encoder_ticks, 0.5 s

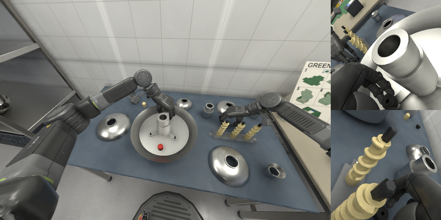R joints 77 49 -76 72 110 -63 -63, 570 -258 27, 0 0 -100, 26 97 0, 33, tips 15 23 125, 24 71 125, 6 71 125, -10 40 66, -22 39 59. L joints 78 34 -66 87 102 -78 -54, 502 85 110, 1 -1 -100, 20 98 0, 13, tips 17 -33 124, 25 -64 126, 5 -59 125, -10 -43 55, -22 -42 51. Torso joints 191. Base. Head 10 39. Camera 154 14 553, 66 14 -74, 17 -98 -3
2928,2603,1179,2865,3301,1335,1330,33,15,23,125,24,71,125,6,71,125,-10,40,66,-22,39,59,2940,2440,1298,3042,3210,1159,1430,13,17,-33,124,25,-64,126,5,-59,125,-10,-43,55,-22,-42,51,191,0,0,2048,2162,2492

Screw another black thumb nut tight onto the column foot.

2918,2600,1180,2861,3300,1341,1323,23,15,29,125,24,67,125,6,66,125,-10,41,65,-21,40,59,2940,2439,1298,3041,3212,1156,1425,0,17,-32,124,25,-63,126,5,-58,125,-10,-43,56,-21,-41,51,191,0,0,2048,2162,2492
